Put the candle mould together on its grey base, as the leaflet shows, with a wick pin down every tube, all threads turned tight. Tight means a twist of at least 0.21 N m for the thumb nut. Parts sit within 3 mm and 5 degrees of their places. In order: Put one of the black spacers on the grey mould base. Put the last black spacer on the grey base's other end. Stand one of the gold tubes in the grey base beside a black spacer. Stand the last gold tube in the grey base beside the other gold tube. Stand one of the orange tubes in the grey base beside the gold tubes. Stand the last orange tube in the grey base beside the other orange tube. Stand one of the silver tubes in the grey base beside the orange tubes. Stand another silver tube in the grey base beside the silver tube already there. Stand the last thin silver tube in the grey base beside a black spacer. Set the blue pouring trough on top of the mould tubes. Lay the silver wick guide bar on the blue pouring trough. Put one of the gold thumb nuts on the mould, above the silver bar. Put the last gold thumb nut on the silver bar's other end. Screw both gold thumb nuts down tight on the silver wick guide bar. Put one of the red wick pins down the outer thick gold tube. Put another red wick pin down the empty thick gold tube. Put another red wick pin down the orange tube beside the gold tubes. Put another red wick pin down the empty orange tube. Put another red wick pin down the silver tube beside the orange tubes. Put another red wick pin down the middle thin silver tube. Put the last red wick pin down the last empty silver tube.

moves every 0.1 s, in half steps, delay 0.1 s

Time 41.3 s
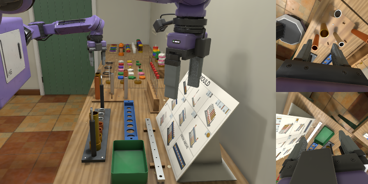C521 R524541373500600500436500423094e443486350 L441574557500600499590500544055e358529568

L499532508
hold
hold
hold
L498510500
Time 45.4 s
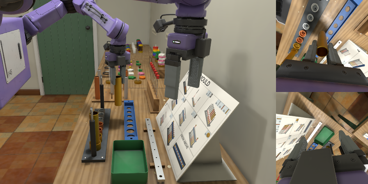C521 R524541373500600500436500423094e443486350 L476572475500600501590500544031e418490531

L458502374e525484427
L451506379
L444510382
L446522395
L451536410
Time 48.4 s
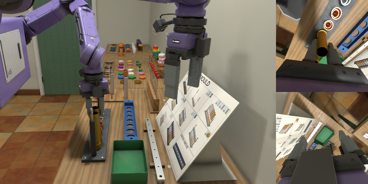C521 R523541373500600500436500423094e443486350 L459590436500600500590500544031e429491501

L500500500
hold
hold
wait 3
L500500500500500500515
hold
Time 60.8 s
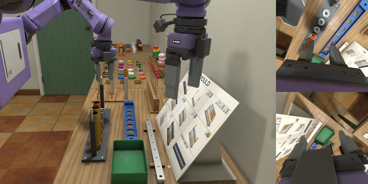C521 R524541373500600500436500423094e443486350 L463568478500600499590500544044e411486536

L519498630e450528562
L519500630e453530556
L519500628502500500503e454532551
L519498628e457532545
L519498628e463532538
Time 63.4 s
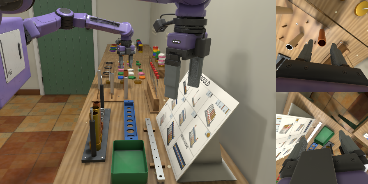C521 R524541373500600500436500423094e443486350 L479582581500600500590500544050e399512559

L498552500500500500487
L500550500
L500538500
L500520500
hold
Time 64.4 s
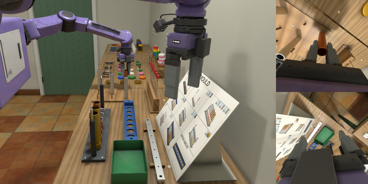C521 R524541373500600500436500423094e443486350 L479593581499600500590500544026e401516559

L500498498
L500488500
L500470500
L500438500
L499410496e483474503
L498388487
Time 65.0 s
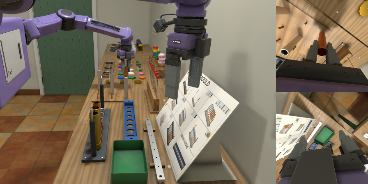C521 R524541373500600500436500423094e443486350 L479586581500600500590500544026e400513559

L496380477
L492384454
L487398428
L483424403
L480450387e473474501
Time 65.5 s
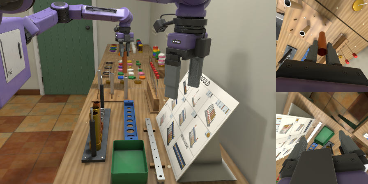C521 R524541373500600500436500423094e443486350 L477561571500600500590500544026e395504559

L478478376
L477496372
L477510370
L477518370
L477522370e510486490
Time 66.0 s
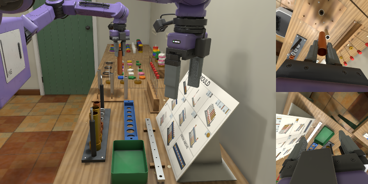C521 R524541373500600500436500423094e443486350 L472557543500600501590500544026e390498559

L477522372
L477524372
L477524370
L477524370e538478468
L477522370e543478463
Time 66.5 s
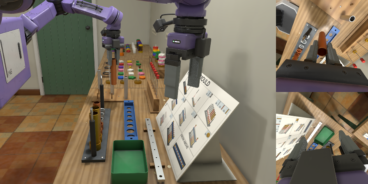C521 R524541373500600500436500423094e443486350 L467562513500600501590500544026e394493554

L477524370e549478456
L477524370e552474447
L477526372e556476439
L477528372e557480433
L477534372e560486426
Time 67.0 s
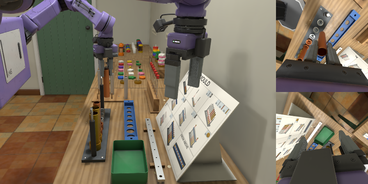C521 R524541373500600500436500423094e443486350 L462567484500600501590500544026e405488543

L478540376e559492421
L481552395e556502427
L484562418e550514438
L491558452e537518462
L496546479e524518480
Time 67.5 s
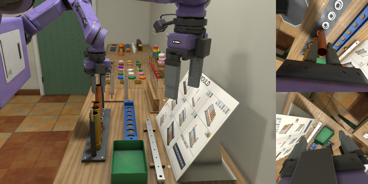C521 R524541373500600500436500423094e443486350 L457578460499600501590500544026e418486526

L499528496e511512494
Le504506499
hold
hold
hold
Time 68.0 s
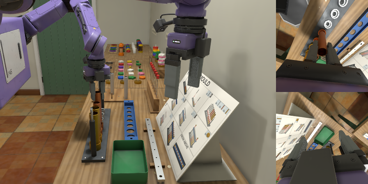C521 R524541373500600500436500423094e443486350 L457583459500600500590500544026e421489524

hold
L500502500
L500506500
L500510500
L500512498
L500512500
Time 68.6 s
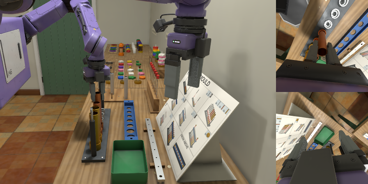C521 R524541373500600500436500423094e443486350 L457584459499600500590501544026e422489523

L498512500
L498512500
L498512500
L500512500
L500512500
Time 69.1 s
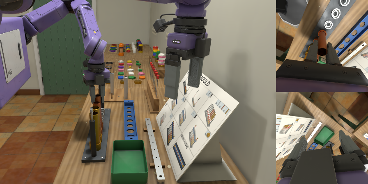C521 R524541373500600500436500423094e443486350 L457587459500600500590500544026e423490523

L500512500
L500512500
L500510500
L500506500
L500506500
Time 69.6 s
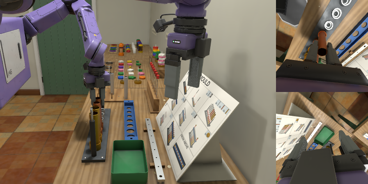C521 R524541373500600500436500423094e443486350 L457590459499600500590501544026e424491522

hold
L500500500
hold
hold
hold
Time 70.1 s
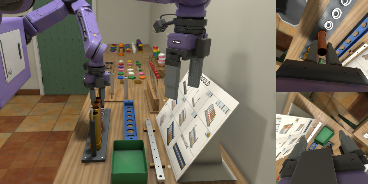C521 R524541373500600500436500423094e443486350 L457590459500600500590500544026e424491522

hold
hold
L500500500500500500515
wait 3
L500494500
L500482500
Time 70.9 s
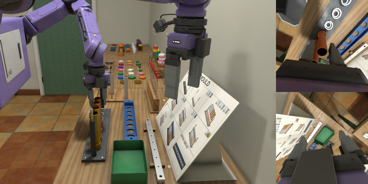C521 R524541373500600500436500423094e443486350 L457590459500600500590500544041e424491522

L501462504
L502436511
L506422532
L515428564e455482555
L524448594e453500571
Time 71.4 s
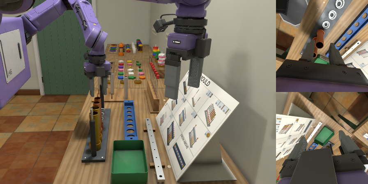C521 R524541373500600500436500423094e443486350 L458577462500600500590500544041e419486525

L531472611e456516575
L533490620500500500503
L533500622
L533502622
L533502620e464530550
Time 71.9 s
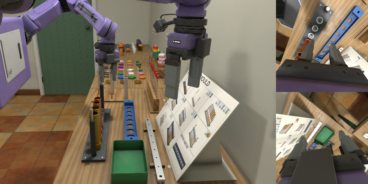C521 R524541373500600500436500423094e443486350 L465572488500600499590500544044e409489541

L533502622e467532547
L532504624e470532541
L533504622e475530534
L533504622e481530527
L533506620e486528522
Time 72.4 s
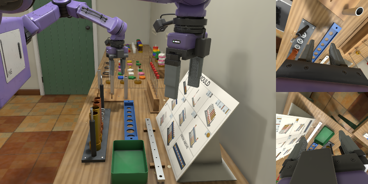C521 R524541373500600500436500423094e443486350 L473573516500600499590501544044e401496552

L533510620e493528517
L530518613502500500503e500528512
L528530603
L521536577
L512538543
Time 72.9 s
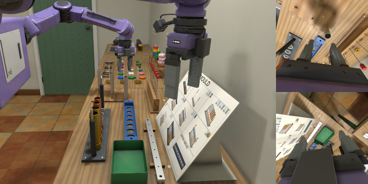C521 R524541373500600500436500423094e443486350 L480577542499600499590501544047e400503556

L505530515
hold
hold
hold
hold
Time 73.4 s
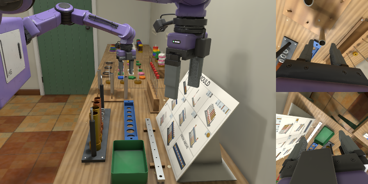C521 R524541373500600500436500423094e443486350 L481582546500600500590500544047e401506556

L500510500
L500524500
L500542500
L500552500500500498485
L500550500
L500538500
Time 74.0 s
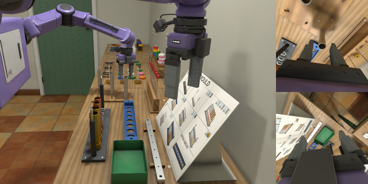C521 R524541373500600500436500423094e443486350 L481588546500600500590500544042e402508556

L500520500
hold
hold
hold
L500498500500500500478
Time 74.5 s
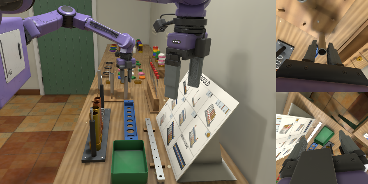C521 R524541373500600500436500423094e443486350 L481593546500600500590500544032e403509556

hold
hold
hold
L500492500
L500480500e495500503
L498454498
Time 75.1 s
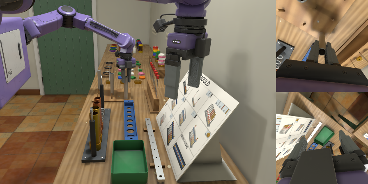C521 R524541373500600500436500423094e443486350 L481593546500600500590500544021e403509556

L499426496
L491412472
L479422435
L467444402e487466494
L462466383e494470491
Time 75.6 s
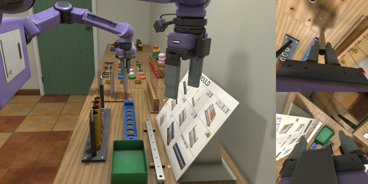C521 R524541373500600500436500423094e443486350 L480578541501600500590499544021e399503556

L459480377e503472486
L460488375e512470480
L460494375e519470473
L458496372e524468468
L458500372e530468461
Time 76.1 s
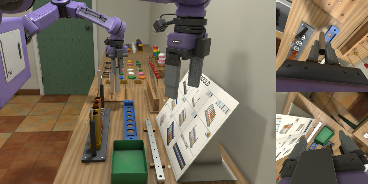C521 R524541373500600500436500423094e443486350 L471572513501600501590499544021e400496553

L458502372e535468455
L458506372e540472448
L458508372e543472441
L462522383e548482440
L467540402
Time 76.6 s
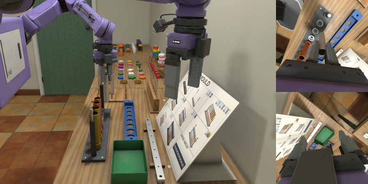C521 R524541373500600500436500423094e443486350 L461573484500600501590499544021e408488542

L478550433
L488548465
L496536487
hold
L500506500
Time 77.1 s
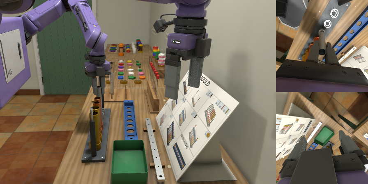C521 R524541373500600500436500423094e443486350 L457582470500600500590500544021e416488532

hold
hold
L500502500
L500504502
L500508502
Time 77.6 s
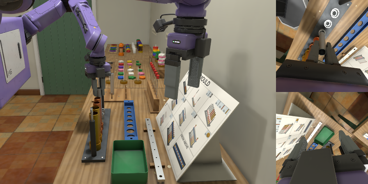C521 R524541373500600500436500423094e443486350 L457583470500600500590500544021e416489532

L498510502
L498512500
L500512500
L500512500
L500512500
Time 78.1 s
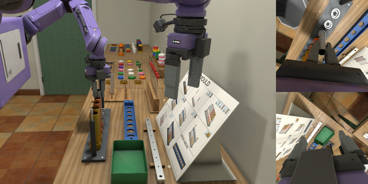C521 R524541373500600500436500423094e443486350 L456586470500600500590500544021e417490532

L500512500
L500512500
L500512502
L500512502
L500510500
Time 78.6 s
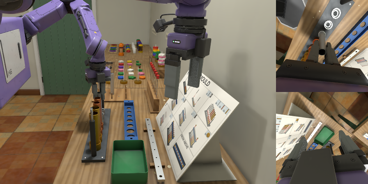C521 R524541373500600500436500423094e443486350 L457588470500600500590500544021e418491532

L498508500
hold
L498504500
L500504500
Le503510505
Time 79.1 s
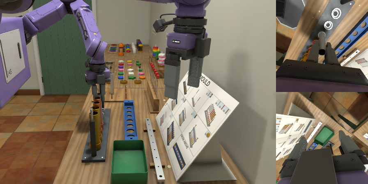C521 R523541373500600500436500423094e443486350 L457590470501600500590499544021e419491531

hold
hold
hold
L500500500
hold
hold
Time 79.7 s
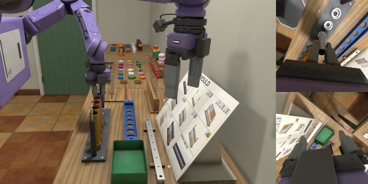C521 R524541373500600500436500423094e443486350 L457590470500600500590500544021e419492532

hold
L500500500500500500515
hold
hold
hold
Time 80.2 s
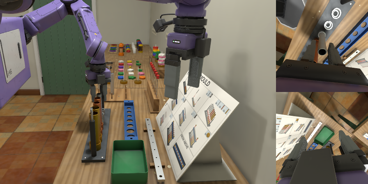C521 R524541373500600500436500423094e443486350 L457590470500600500590500544036e419492532

L500496500
L498486500
L499466504
L499436514
L502416535
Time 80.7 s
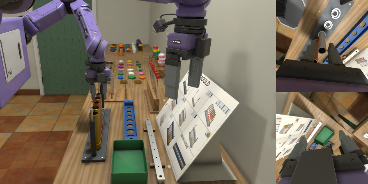C521 R524541373500600500436500423094e443486350 L457587470500600500590500544036e418491532

L502416567e435482557
L502432598500500502503e428500572
L503452618e423514577
L503468627e424524573
L505480631
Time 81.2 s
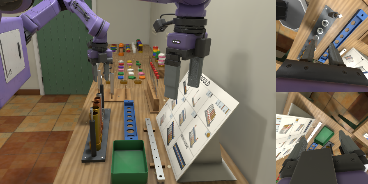C521 R524541373500600500436500423094e443486350 L457571487500600500590500544039e403488545

L505486631502500500500
L504492633
L504494633502500500504e439544546
L504498633e444548541
L504500635502500500505
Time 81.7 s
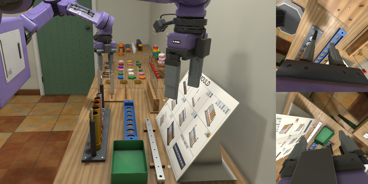C521 R524541373500600500436500423094e443486350 L458567516500600499590500544039e387496559

L504504635
L504510633502500500506
L505520631
L504536621
L502558602
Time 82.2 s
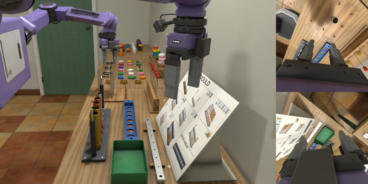C521 R524541373500600500436500423094e443486350 L460568547500600499590500544045e378505565

L501568573
L501562541
L501544516e501518504
hold
hold
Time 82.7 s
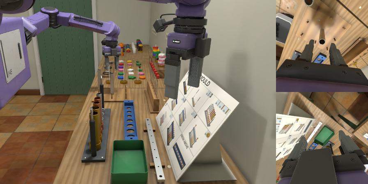C521 R524541373500600500436500423094e443486350 L460581562500600500590500544045e378511566

hold
L498512500
L498524502
L498542502
L500552502500500500487
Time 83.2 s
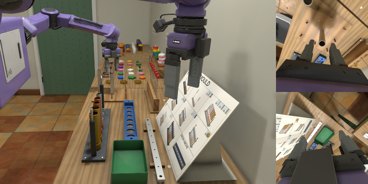C521 R524541373500600500436500423094e443485350 L460584562500600500590500544045e378512566

L500550500
L500536500
L500518500
hold
hold
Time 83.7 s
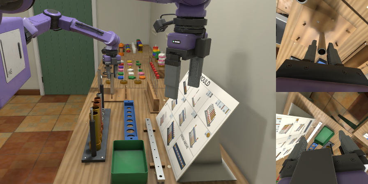C521 R524541373500600500436500423094e443485350 L460593562500600500590500544032e380513566

hold
L500500500500500500478
hold
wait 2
L500494500
L500482500
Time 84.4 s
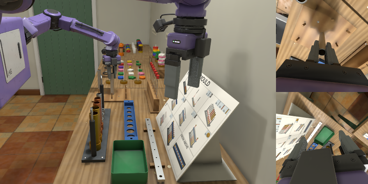C521 R524541373500600500436500423094e443485350 L460593562500600500590500544021e380513566

L500456498
L500426498
L506408481
L515408450
L525422417e527460485
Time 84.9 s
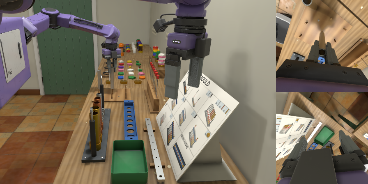C521 R524541373500600500436500423094e443485350 L460582561500600500590500544021e378511566

L529442396
L525462383
L521474376
L513480374e544460469
L505486373e545464467
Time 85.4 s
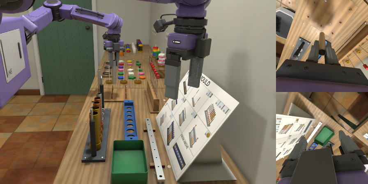C521 R524541373500600500436500423094e443485350 L466569538500600501590500544021e386500561

L497492371e543466465
L491494372e541464463
L481498372e540466460
L474502373e538468458
L465514378e538472456
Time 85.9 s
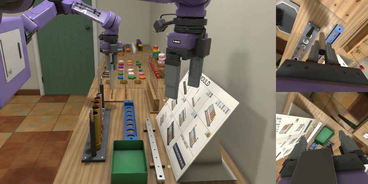C521 R524541373500600500436500423094e443485350 L465566509500600501590500544021e396492552

L460526383e541476455
L461546401e544488459
L471568428e545504467
L481574458e540518479
L491562482
